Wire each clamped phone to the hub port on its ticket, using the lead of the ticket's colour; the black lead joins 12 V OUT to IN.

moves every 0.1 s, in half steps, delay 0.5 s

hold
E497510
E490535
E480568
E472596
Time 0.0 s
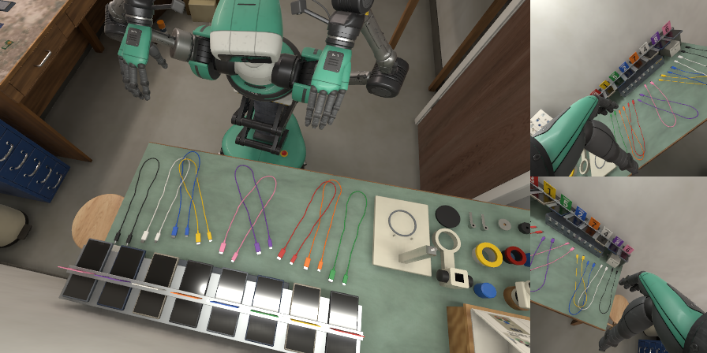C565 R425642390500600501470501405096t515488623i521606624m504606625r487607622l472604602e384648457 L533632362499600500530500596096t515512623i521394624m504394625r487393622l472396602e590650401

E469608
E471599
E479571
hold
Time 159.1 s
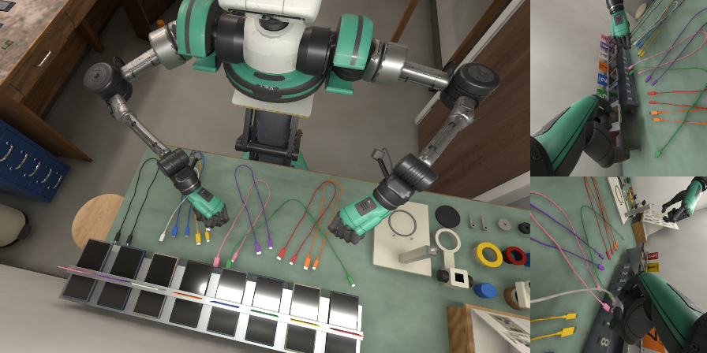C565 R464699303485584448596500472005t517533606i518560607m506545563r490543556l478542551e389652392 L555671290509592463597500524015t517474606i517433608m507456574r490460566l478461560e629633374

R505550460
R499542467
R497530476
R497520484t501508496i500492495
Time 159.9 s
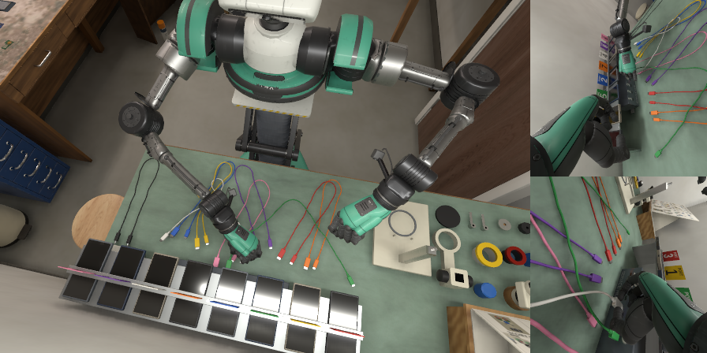C565 R484719282484584449596500471004t517533606i520560608m506545563r490543556l478542551e411664372 L555671290509592463597500524015t517474606i517433608m507456574r490460566l478461560e629633374

hold
hold
hold
R499496496507500496500
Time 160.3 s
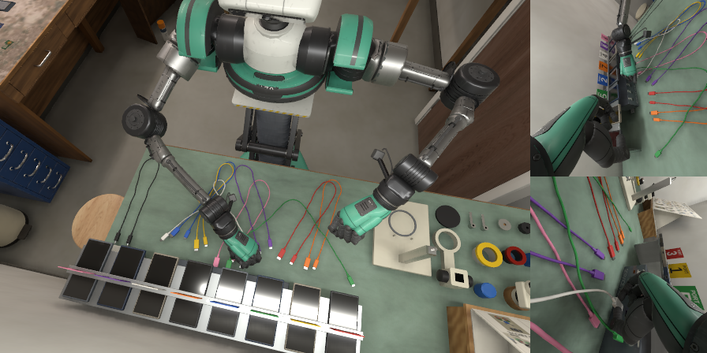C565 R484722280484584448596500471005t517533606i518560608m506545563r490543556l478542551e413664371 L555671290509592463597501524015t517474606i517433608m507456574r490460566l478461560e629633374

R498492490515498493500
R497490488513498493500t500506497
R498492490507500494500
R501496494503500497500
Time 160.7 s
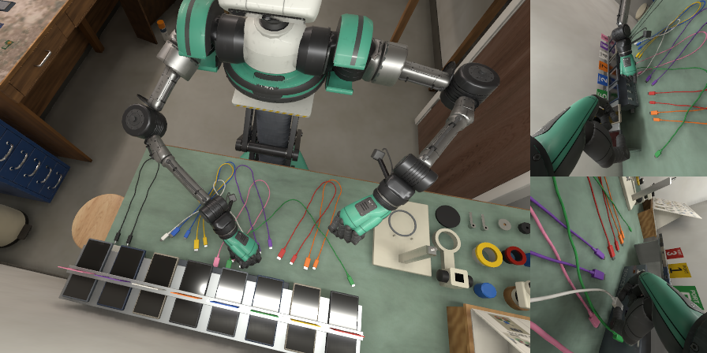C565 R484722280484584448596500470005t517533606i518560608m506545563r490543556l478542551e413664371 L555671290509592463597501524015t517474606i517433608m507456574r490460566l478461560e629633374

hold
hold
hold
hold
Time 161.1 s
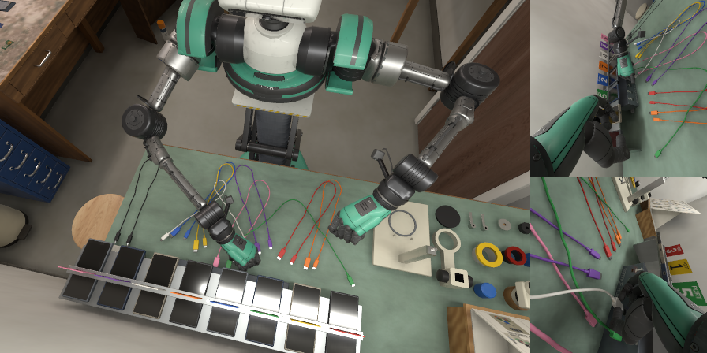C565 R483721278487588455596499471005t517533606i518560608m506545563r490543556l478542551e414662369 L555671290509592463597500524015t517474606i517433608m507456574r490460566l478461560e629633374

R498498500502500500500
R500498500504498499500
R500498498
R499500494502500500500
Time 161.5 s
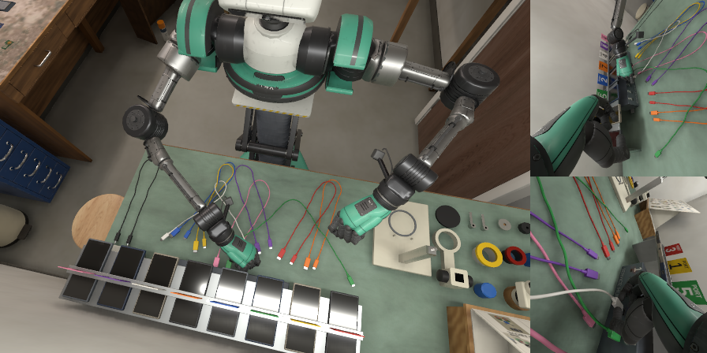C565 R483721278488589456596498471005t517533606i518560608m506545563r490543556l478542551e414662369 L555671290509592463597501524015t517474606i517433608m507456574r490460566l478461560e629633374

R498500492
R499500494
R498498492t501507497i501493497
R498498492t501508496i501492496
Rt501509496i502491496
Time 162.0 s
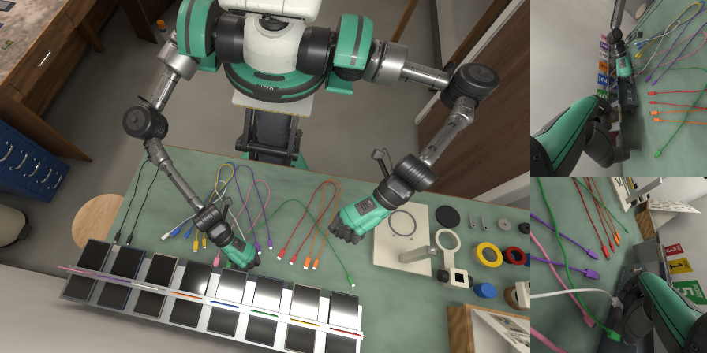C565 R483720278489590457596499472005t517533606i518560608m506545563r490543556l478542551e415662368 L555671290509592463597501524015t517474606i517433608m507456574r490460566l478461560e629633374

Rt501511495i502490495
Rt501512494i502489494
Rt502512494i502488494
hold
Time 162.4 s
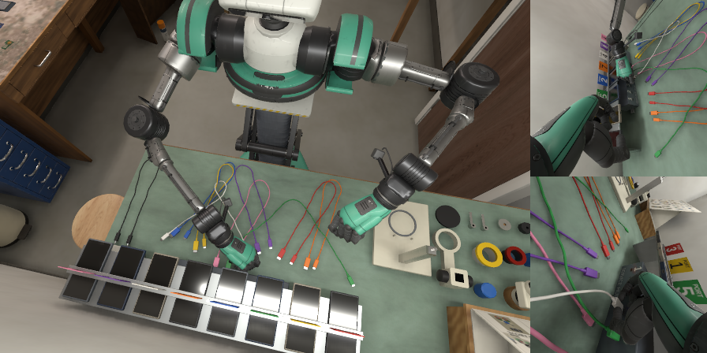C565 R483721277489590457596499472005t517533606i518560608m506545563r490543556l478542551e415662368 L555671290509592463597501524015t517474606i517433608m507456574r490460566l478461560e629633375

Rt502515492i503486492
R497498495496500501500t503520488i504482488
R497498497488500501500t503521487i504481487e491496504
R498500498486500501500i504480487
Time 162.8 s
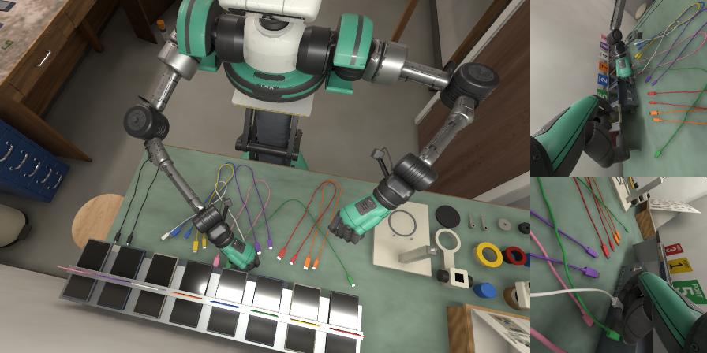C565 R483721277489589456596499472005t517533606i518560608m506545563r490543556l479542550e415662368 L555671290509592463597501524015t517474606i517433608m507456574r490460566l478461560e629633374

R498500500484498502500t502522487
R498502498486498501500
R497500495492498500500
R496500493t501519488i503482488
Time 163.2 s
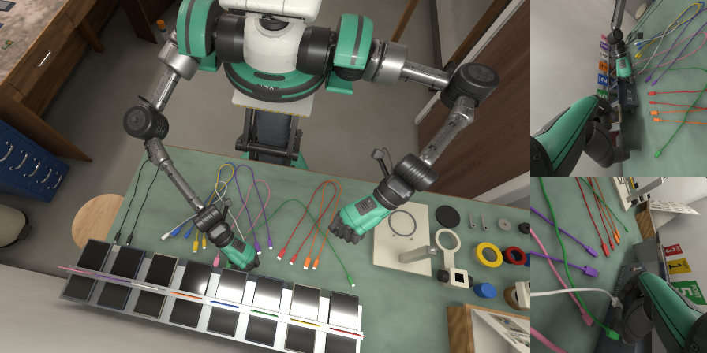C565 R483720276488588453596498473005t518533607i518559608m506545563r490543556l478542551e415662368 L555671290509592463597501524015t517474606i517433608m507456574r490460566l478461560e629633374

R496502491498500500500t501521487i504480486
R496502491
R496502491
hold
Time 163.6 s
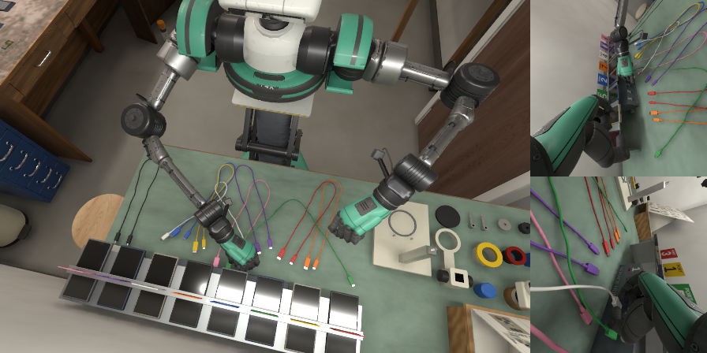C565 R483720276488582444596496474004t519533607i519559608m506545563r490543556l478542551e413663370 L555671290509592463597501524015t517474606i517433608m507456574r490460566l478461560e629633374

hold
hold
R496500491496498501500
R495500489495496503500
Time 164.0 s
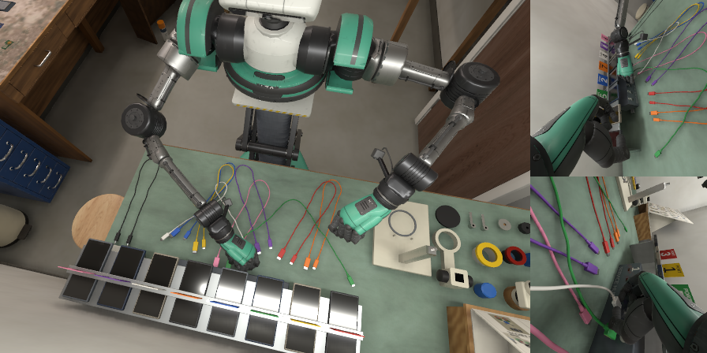C565 R483720276488582443597496474004t519533607i518559608m506545563r490543556l478542551e413663370 L555671291509592463597501524015t517474606i517433608m507456574r490460566l478461560e629633375

R493500489495496503500
R493500489493498504500
R493500487494498501500
hold
R496502491
hold
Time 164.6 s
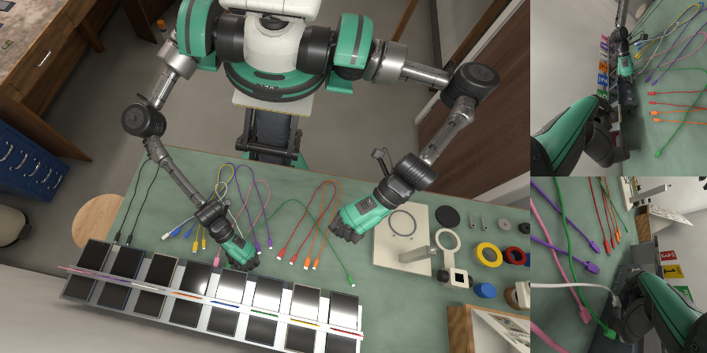C565 R483720276488580442597497476004t519533606i518559608m506545563r490543556l478542551e413663370 L555671291509592463597501524015t517474606i517433608m507456574r490460566l478461560e629633374

hold
hold
hold
hold
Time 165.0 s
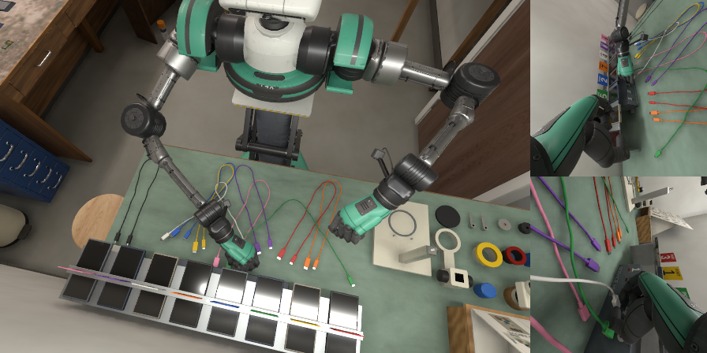C565 R483720275488578439598497478004t519533607i518559608m506545563r490543556l478542551e412663371 L555671290509592463597501524015t517474606i517433608m507456574r490460566l478461560e629633374

hold
hold
R497500497t499514493i502487493
R498500498t500502499i501497499
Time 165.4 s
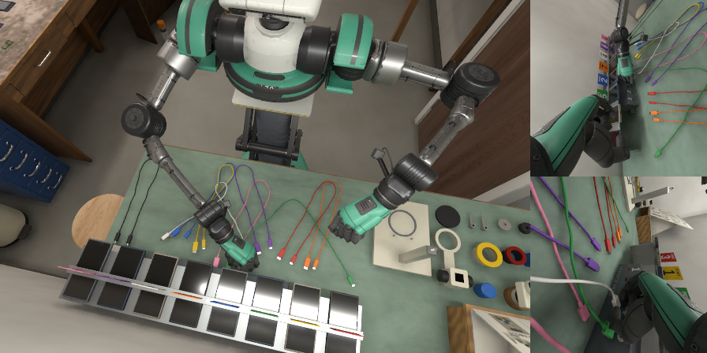C565 R483720274488578439598497478004t519533607i518559608m506545563r490543556l478542551e413663370 L555671290509592463597501524015t517474606i517433608m507456574r490460566l478461560e629633374

R498500500t500499500i500501500
R500500502500500500500t501498500i500502500
R502500508t500497500i499503500
R505500515t500497501
R507502523504498499500t500497500i500502500
R508504527510498498500
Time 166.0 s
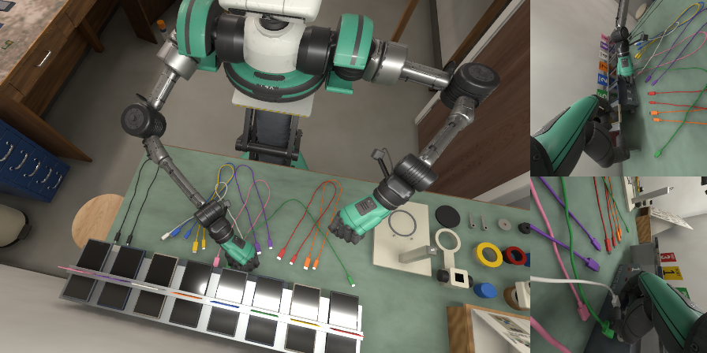C565 R483720274488578439598497478005t519533607i518559608m506545563r490543556l478542551e413663371 L555671290509592463597501524015t517474606i517433608m507456574r490460566l478461560e629633374

R507506521516498497500
R505506513520496496500t500501500i500501500m500499505r500498504l500499504
Rt499502500m500499506r500499504l500499503
Rm500500506r500497504l501498506
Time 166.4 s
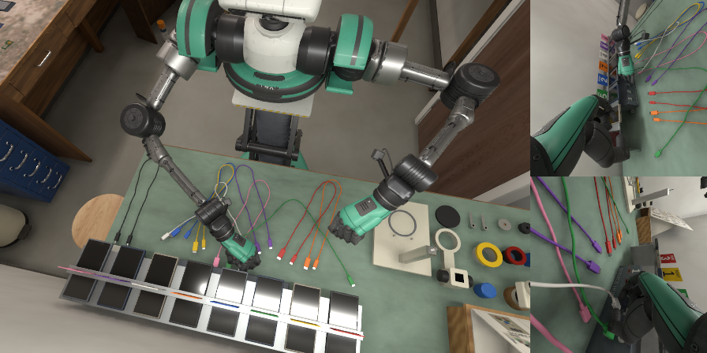C565 R483720277488578439598498478009t519529607i518562608m506545563r490543556l478542551e412663371 L555671290509592463597501524015t517474606i517433608m507456574r490460566l478461560e629633374

R500500502502500498500t499502499m500500506r500499505l500500503
Rm500500505r500499505l500500503
R500500500500500500500r500500504l500500502
Rm500500502
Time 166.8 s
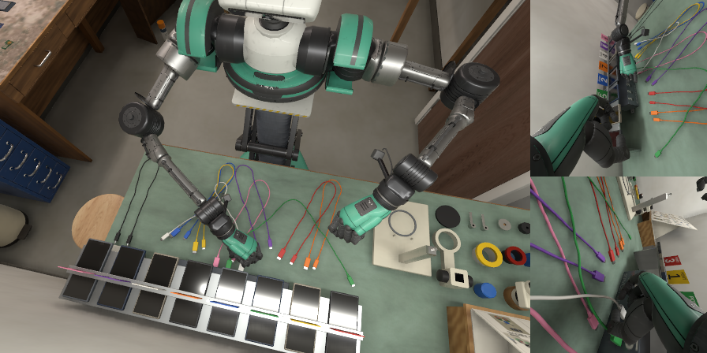C565 R484721281491585448598498480011t519528607i518564608m506544565r490542558l478541553e411662371 L555671290509592463597501524015t517474606i517433608m507456574r490460566l478461560e629633374

Rr500500502
Rt500502500i500497499m500500501l501499502
R496500501t500504500i501494499
R495502503t500504500
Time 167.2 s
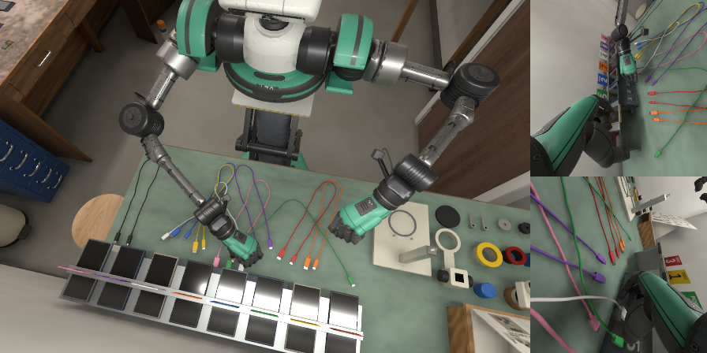C565 R485721281492586449598497480009t518530606i518564608m506544573r490540564l478540557e411662371 L555671290509592463597501524015t517474606i517433608m507456574r490460566l478461560e629633374

Rt500503500i501496500
R498500500i500498500
R498500500t500502500
Rt500499500
R500500498t501503498i501495498m500500499r500500499l500500499
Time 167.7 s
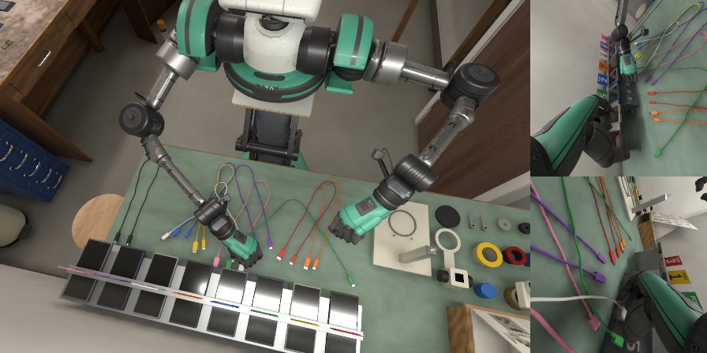C565 R485722281492585449598497480007t518531606i518563608m506544574r490540566l479539559e411662371 L555671290509592463597501524015t517474606i517433608m507456574r490460566l478461560e629633374

R499498496t500501500i500499500m500500501l500501500
R496498493t501505498i501496498m500500499l500500499
R496498493t499500501i499502501m500500501l500500501
R496500493i499502501
R496500491t499499502i499503502
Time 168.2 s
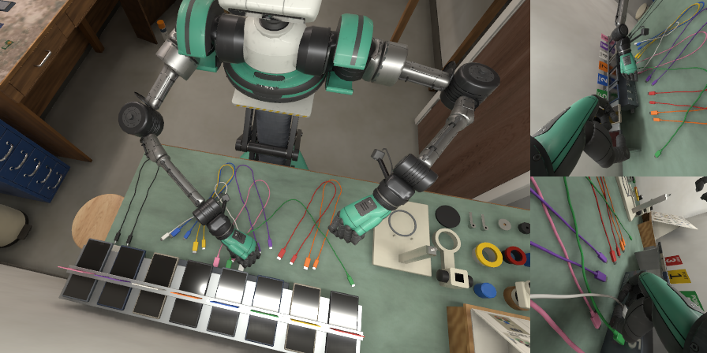C565 R484722281492585449598497480000t518536606i519558608m506544574r490540566l479539560e411662371 L555671290509592463597501524015t517474606i517433608m507456574r490460566l478461560e629633374

R493498489
R491498486
R490498482t498498501
R489498478i499502502
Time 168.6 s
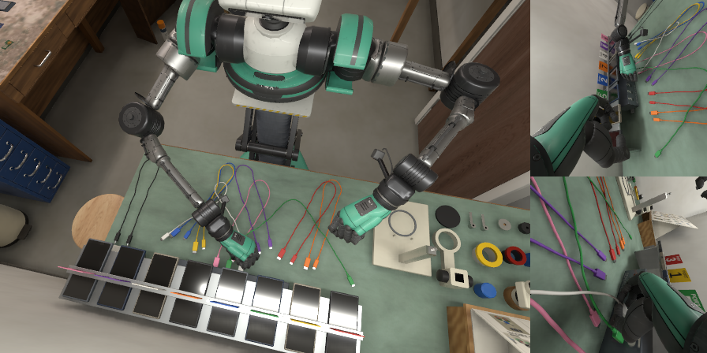C565 R483722280492586449598497480000t518538605i519555607m506544574r490540566l479539559e411662371 L555671290509592463597501524015t517474606i517433608m507456574r490460566l478461560e629633374

R489498478
R489498478
Rt497498501
R488500482
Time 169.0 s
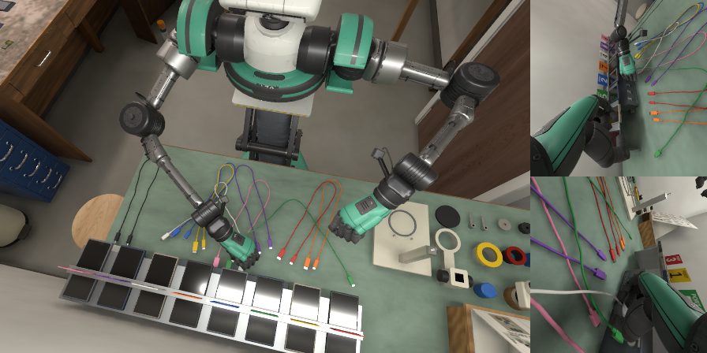C565 R483722280492586449598497481000t519538606i519557607m506544575r490540566l479539560e412662371 L555671291509592463597501524015t517474606i517433608m507456574r490460566l478461560e629633375

Rt496498501i498502503
hold
hold
hold
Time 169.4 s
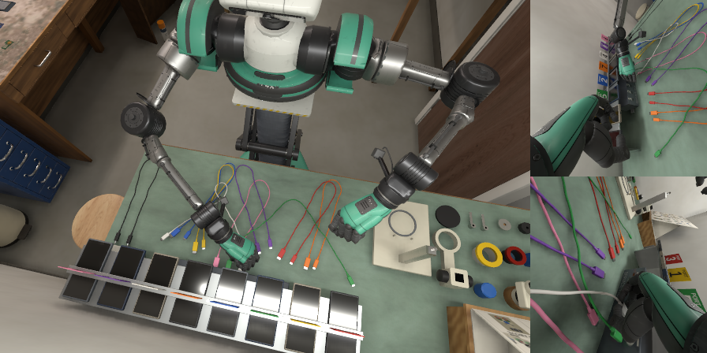C565 R483722279492586449598497481000t519537606i519557607m506544575r490540566l479539560e413662370 L555670291509592463597501524015t517474606i517433608m507456574r490460566l478461560e629633375

R487500480t496499501
R485500477i498503503
R484500475t495499501
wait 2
Ri498504503
hold
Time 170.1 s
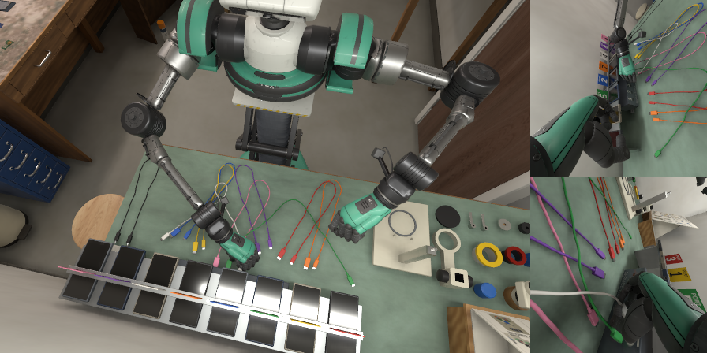C565 R483722279492586449598497481000t518537607i519556607m506544575r490540566l479539560e413662370 L555670291509592463597501524015t517474606i517433608m507456574r490460566l478461560e629633375

Rt494499500
Ri498504504
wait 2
R486500483t493493501i497511503
R487500489t493488501i496516503
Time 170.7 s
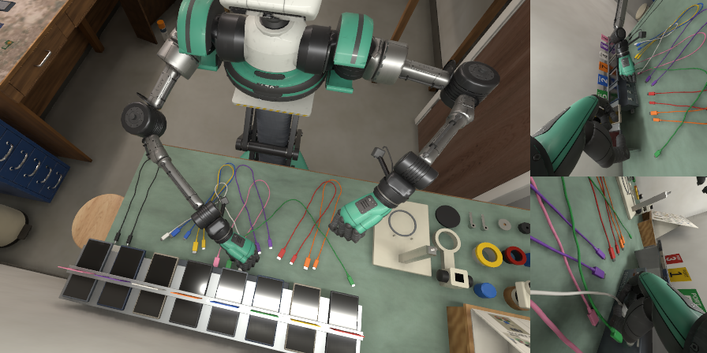C565 R483722279492586449598497481000t518537607i519557607m506544575r490540566l479539560e413662370 L555670291509592463597501524015t517474606i517433608m507456574r490460566l478461560e629633375

R490500494t493486500i496517502
R489500498t494486501i497511501
R489494505t494487500i500498498
R485482507i501494498
R489470515503506497500t498493498i501494498
R493466522507514496500t504504500e479482507
R490472527511524495500t505507500
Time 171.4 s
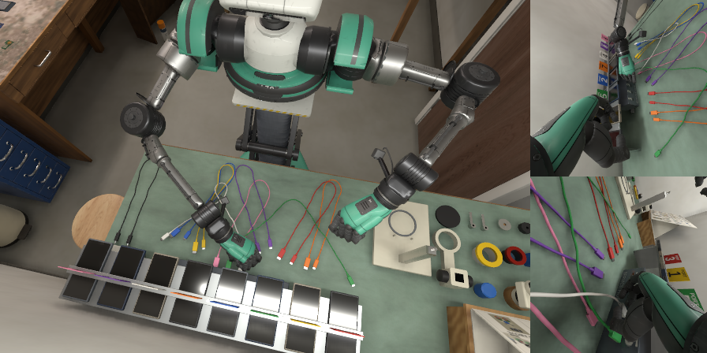C565 R484721279492585448598497480010t517532606i516570610m506544575r490540566l479539560e412662370 L556671290509592463597501524015t517474606i517433608m507456574r490460566l478461560e629633374

R480484529515534495500
R470492529518542490500t502504500
R465500528520546487500t501502500
R463504529522550487500
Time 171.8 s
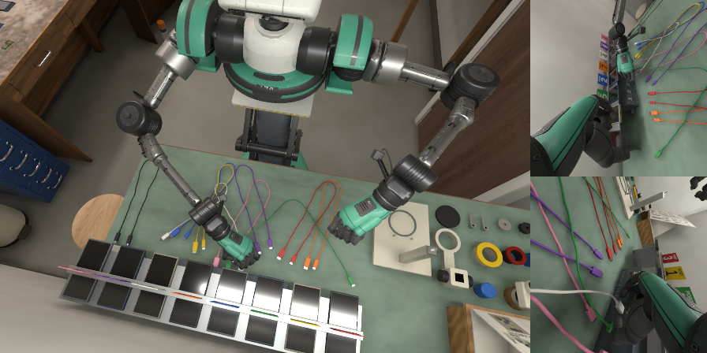C565 R482719280491585449598498479021t512521606i517568608m506544575r490540566l479539560e409661372 L555671290509593463597501524015t517474606i517433608m507456574r490460566l478461560e629633374

R465504528519550485500
R467504528517548484500
R469504525513544485500
R470502523511538485500
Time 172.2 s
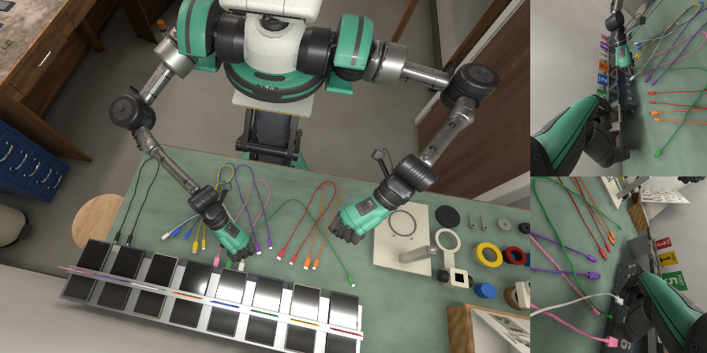C565 R477714287485591462589496455014t517527606i517567608m506544575r490540566l479539560e405659375 L555671290509593463597501524015t517474606i517433608m507456574r490460566l478461560e629633374

R472504523509532486500
R478502521506524489500
R482502518505518493500e485496518
R483502514503514495500
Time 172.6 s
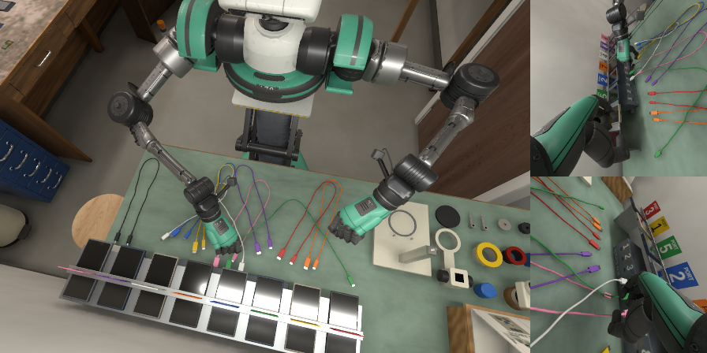C565 R469715294484597482567497426012t517528606i517567608m506544575r490540566l479539560e401662380 L555671290509592463597501524015t517474606i517433608m507456574r490460566l478461560e629633374

R488502509503510495500
R493500506
R498500502
hold
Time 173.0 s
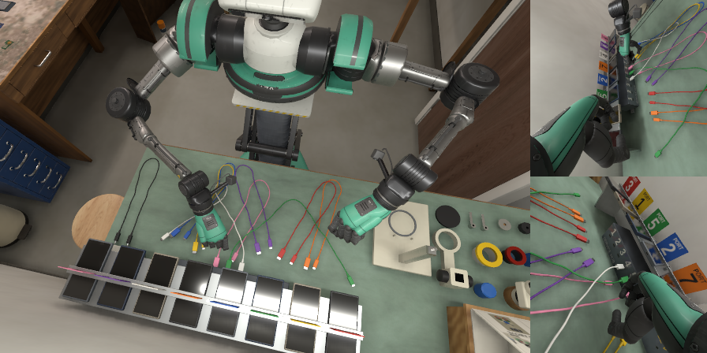C565 R464716299491599491547496412012t517528606i517567608m506544575r490540566l479539560e398663386 L555671290509592463597501524015t517474606i517433608m507456574r490460566l478461560e629633374

hold
hold
B493500500
B482500500
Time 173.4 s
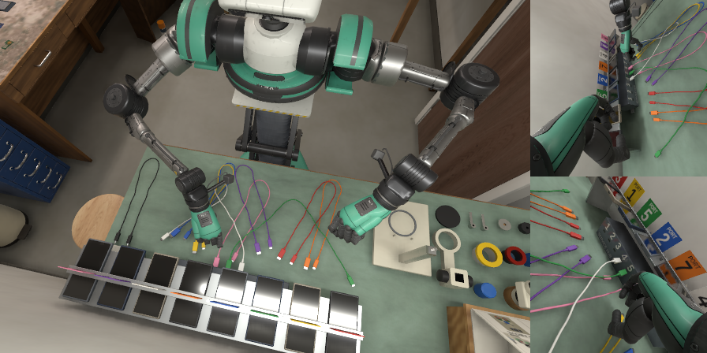C565 R461716301494600494539497408012t517528606i517567608m506544575r490540566l479539560e396663388 L555671290509592463597501524015t517474606i517433608m507456574r490460566l478461560e629633374

B469500500
B457500500
B447499500
B441499500
B438499500
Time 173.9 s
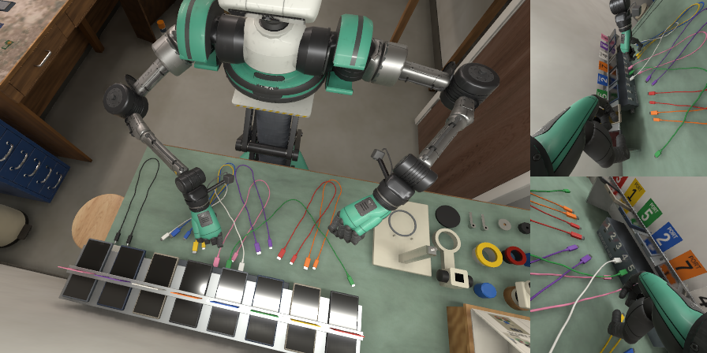C565 R461717302494600494540497408012t517528606i517567608m506544575r490540566l479539560e396663389 L555671290509593463597500524015t517474606i517433608m507456574r490460566l478461560e629633375

B437500500
B439500500
B443500500
B450499500
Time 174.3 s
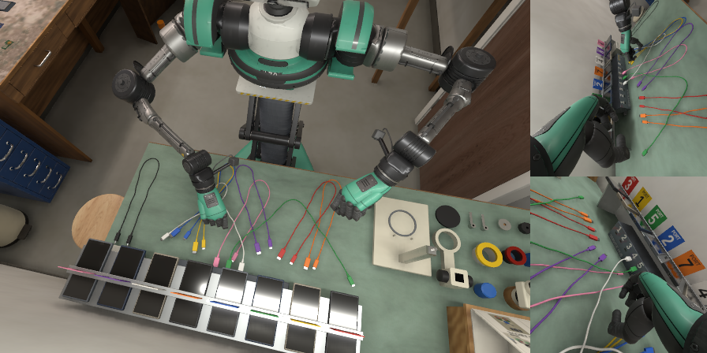C565 R465717319494600494540497408012t517528606i517567608m506544575r490540566l479539560e399663406 L559671308509593463597500524015t517474606i517433608m507456574r490460566l478461560e632633392

B460499500
B473500500
B486500500
hold
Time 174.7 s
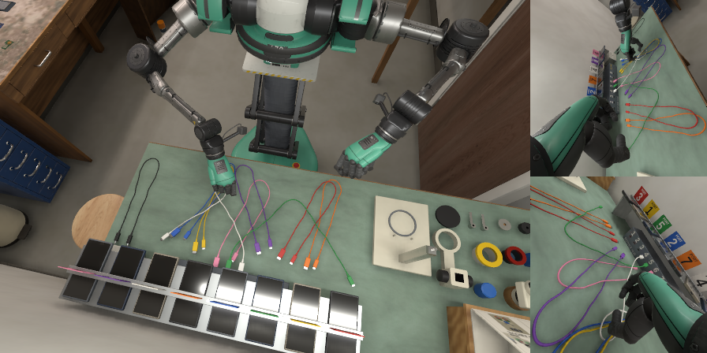C565 R470716346494600494540497408012t517528606i517567608m506544575r490540566l479539560e405663433 L564671335509592463597501524015t517474606i517433608m507456574r490460566l478461560e637633419

hold
hold
hold
hold
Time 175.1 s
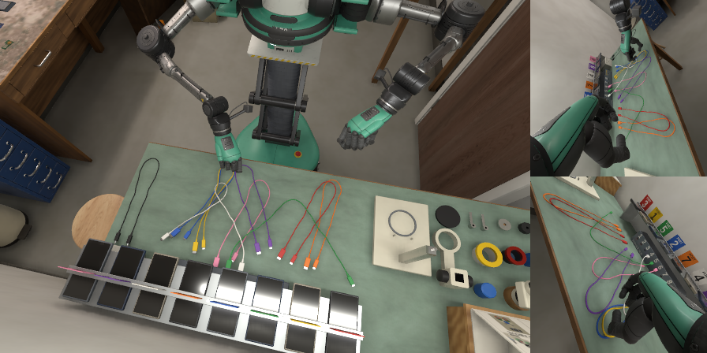C565 R473716364494600493540496408012t517528606i517567608m506544575r490540566l479539560e408663450 L567670353509592462597501524015t517474606i517433608m507456574r490460566l478461560e641633436

hold
hold
hold
hold
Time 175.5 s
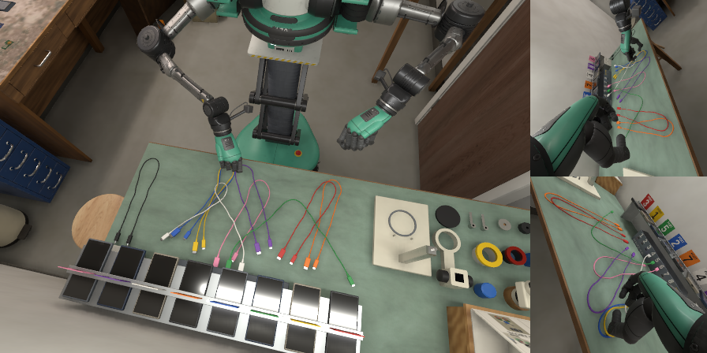C565 R473717364494600494540497408012t517528606i517567608m506544575r490540566l479539560e408663451 L567671352509593463597500524015t517474606i517433608m507456574r490460566l478461560e641633437

hold
R504498509
R510500516
R510510516
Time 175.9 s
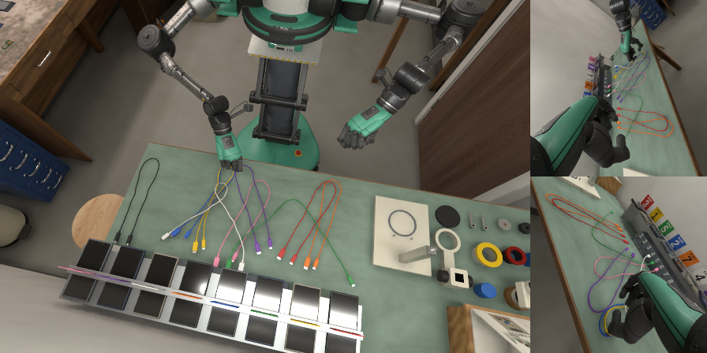C565 R473716364494600494540497408012t517528606i517567608m506544575r490540566l479539560e408663451 L568671353509592463597501524015t517474606i517433608m507456574r490460566l478461560e641633437

R507520515500500502500
R506522509
R503518503
R500510500
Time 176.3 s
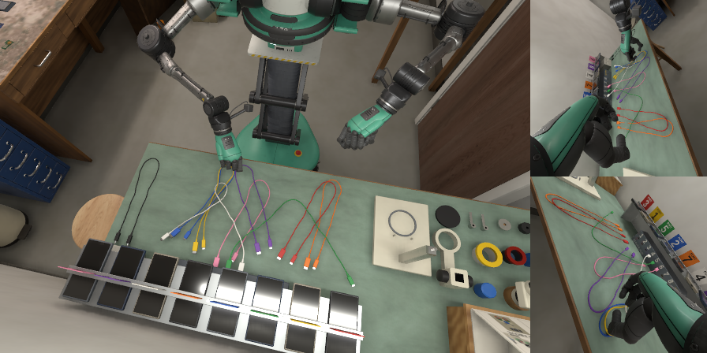C565 R474716365494600494540497408012t517528606i517567608m506544575r490540566l479539560e408663451 L567671353509592463597501524015t517474606i517433608m507456574r490460566l478461560e641633437

R500504500
hold
hold
hold
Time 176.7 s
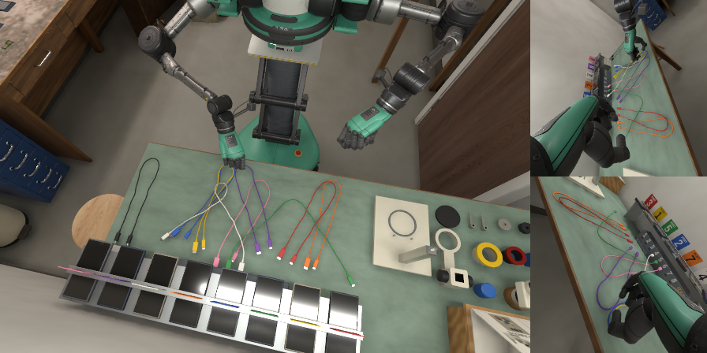C565 R475720368493600494540497408012t517528606i517567608m506544575r490540566l479539560e408665452 L567671353509592463597501524015t517474606i517433608m507456574r490460566l478461560e641633437

R498508500
R496520501
R497532503
R498538502
R498534500
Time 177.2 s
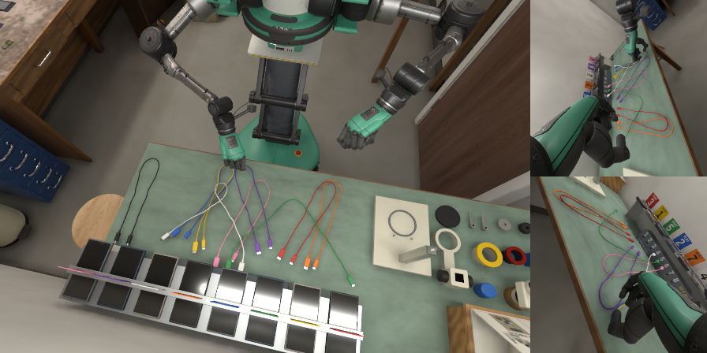C565 R476721368493600494540497408012t517528606i517567608m506544575r490540566l479539560e408665452 L567671353509592463597501524015t517474606i517433608m507456574r490460566l478461560e641633437

R498526500
R500514502
hold
Ri500499500
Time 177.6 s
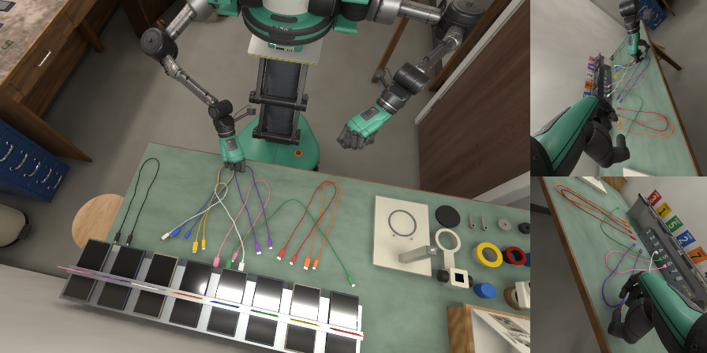C565 R475726368493600494540497408012t517528606i517567608m506544575r490540566l479539560e409667453 L567671353509592463597501524015t517474606i517433608m507456574r490460566l478461560e641633437

Rt501504499i501495499m500500498r500500499l500500498
Rt501508498i501491497m500500497r500500497l501500497
Rt501509497i501491497m500500497
Rt501507498i501494498m500500497r500500497l501501497
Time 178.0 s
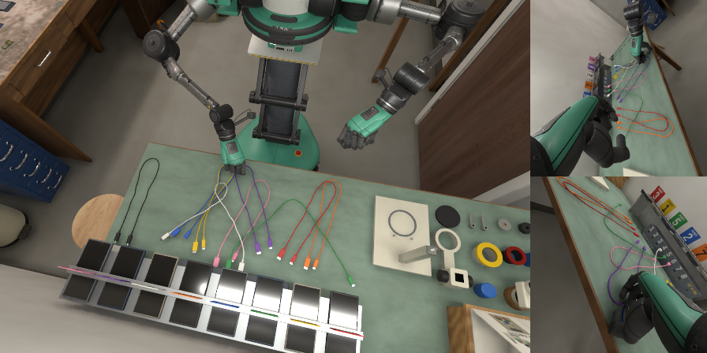C565 R475731368493600494540497408012t517528606i517566607m506544575r490540566l479539560e410669454 L567671353509592463597501524015t517474606i517433608m507456574r490460566l478461560e641633437

Rt501507498i501494498m500500497r500500497
Rt501506498i501495498m500500497l500500498
Rt501505499i501495499m500500497r500500497l500500498
Rt500505499i501495500m500500497l500500498
Rt500505498i501495499m500500497r500501497l500501498
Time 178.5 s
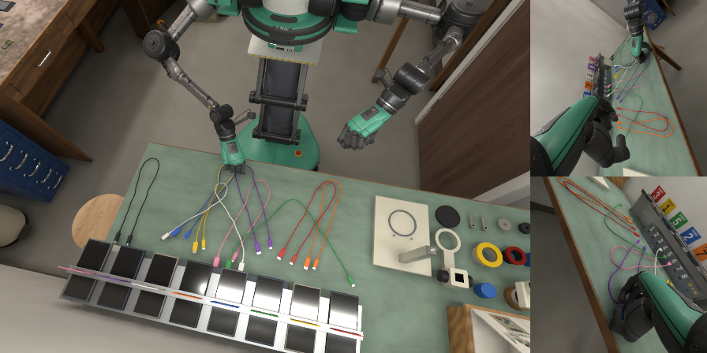C565 R475731368493600494540497408002t518535604i519559605m506544572r490540563l479539557e410669454 L567671353509592463597501524015t517474606i517433608m507456574r490460566l478461560e641633437

Rt500507497i501494498m500500497l500501498
Rt499495503i499504503m500500499r500501500l501500500
Rt499488505i498510503m500501508r500499506l500499505
Rt499483505i498512503m500501508l500499505
